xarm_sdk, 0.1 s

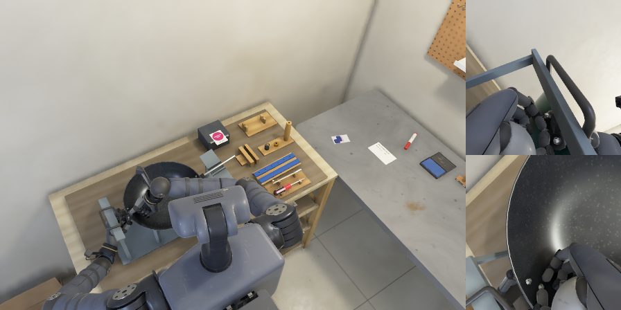R 530 108 166, 3 85 -52, 42 -48 -77, 4, tips 17 33 106, 18 60 107, 6 43 71, -10 40 62, -22 40 57. L 533 109 165, -1 -93 37, -100 1 0, 0, tips 18 -37 107, 19 -55 108, 7 -44 68, -10 -41 60, -22 -41 55. Base. Camera -295 183 1478, 52 -34 -78, -52 -85 2
right.set_servo_cartesian([529.7, 108.3, 166.2, -124.1, -22.0, 12.4])
right.set_gripper_position(35)
right.move_thumb(16.8, 32.8, 106.1)
right.move_index(18.1, 60.3, 107.3)
right.move_middle(6.5, 43.2, 70.5)
right.move_ring(-9.8, 40.3, 62.3)
right.move_little(-21.7, 39.6, 56.5)
left.set_servo_cartesian([533.3, 109.4, 164.8, 0.7, -68.3, 88.9])
left.set_gripper_position(0)
left.move_thumb(18.0, -36.7, 106.6)
left.move_index(19.1, -55.0, 108.2)
left.move_middle(6.7, -43.8, 68.1)
left.move_ring(-10.3, -40.8, 60.4)
left.move_little(-21.6, -40.5, 54.6)
base.move(0.0, 0.0, 0.0)

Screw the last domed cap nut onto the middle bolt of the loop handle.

right.set_servo_cartesian([529.9, 109.0, 164.5, -124.0, -21.5, 12.0])
right.set_gripper_position(36)
right.move_thumb(17.8, 33.8, 106.1)
right.move_index(17.9, 60.8, 107.6)
right.move_middle(6.5, 43.2, 72.5)
right.move_ring(-9.8, 40.3, 64.3)
right.move_little(-21.5, 38.9, 57.7)
left.set_servo_cartesian([533.5, 109.2, 164.9, 0.7, -68.3, 88.9])
left.move_thumb(18.4, -39.0, 105.6)
left.move_index(19.5, -52.1, 106.9)
left.move_middle(6.7, -43.8, 68.2)
left.move_ring(-10.0, -40.5, 60.6)
left.move_little(-21.2, -40.5, 54.6)
